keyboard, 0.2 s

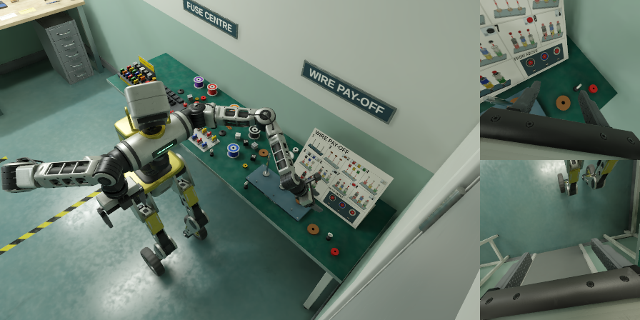R -319 879 509, 0 100 0, 71 0 71, 110. L 386 1131 728, 70 71 1, 1 0 -100, 70. Base. Camera 1315, 3 77 64, 100 -4 0

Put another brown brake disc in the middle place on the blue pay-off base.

L> d3 f44 s15 e2
